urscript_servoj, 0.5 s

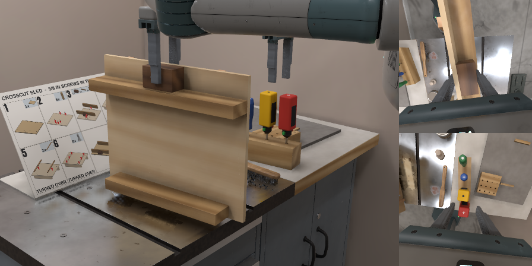R joints 61 96 -66 129 -90 85 64, 364 -511 278, -2 1 -100, -50 -87 0, 66. L joints 88 -3 -78 72 85 -102 50, 622 -126 349, -1 1 -100, 41 91 0, 60. Torso joints 908. Base. Camera 310 1064 624, 18 -93 -32, -98 -19 1
servoj([1.0671, 1.6724, -1.1506, 2.2504, -1.5727, 1.4828, 1.1137]) # right
rq_move(124) # right
servoj([1.5432, -0.0520, -1.3547, 1.2582, 1.4805, -1.7754, 0.8796]) # left
rq_move(136) # left
set_torso([0.908])
set_base([0.000, 0.000, 0.0000])

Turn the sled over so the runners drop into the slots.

servoj([1.0634, 1.6748, -1.1555, 2.2534, -1.5777, 1.4747, 1.1147]) # right
servoj([1.5629, -0.0557, -1.3673, 1.2451, 1.4983, -1.7619, 0.2344]) # left
rq_move(216) # left
set_torso([0.911])
set_base([0.000, 0.000, -0.0001])
